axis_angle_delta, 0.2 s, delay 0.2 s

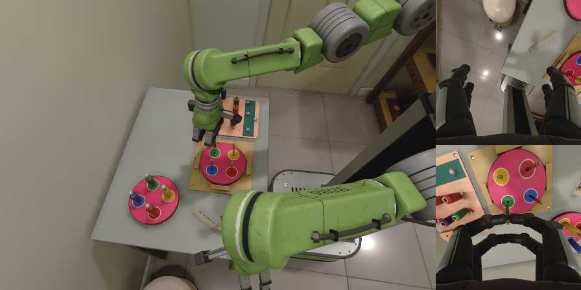R 541 17 109, 2 0 -100, 25 97 1, 0, tips 19 -8 130, 18 8 131, -18 5 129, -18 -5 129. L 426 331 164, -1 0 -100, 37 -93 0, 126, tips 18 74 147, 18 -74 147, -18 -74 147, -18 74 147. Base. Camera 468 393 696, 6 -51 -86, -99 -11 -1

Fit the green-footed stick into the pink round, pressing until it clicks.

right position: 0.0 -0.1 -1.8; rotation: 0.88 -0.47 0.00 1.4; gripper: 0.0; thumb: 0.0 1.9 -1.4; index: 0.0 -2.8 -2.3; middle: 0.0 -2.5 -2.1; ring: 0.0 2.4 -2.0
base: 0.0 0.0 0.0
